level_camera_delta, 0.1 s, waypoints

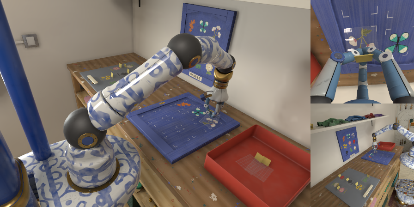R 287 533 767, -2 100 0, 0 0 100, 0, tips 0 -5 145, 7 2 146, -7 6 145. Base. Camera 593, 2 53 85, 100 -3 0

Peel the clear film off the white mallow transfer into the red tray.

R499499500502502499512t500512493i478492486m516489488 B500501500
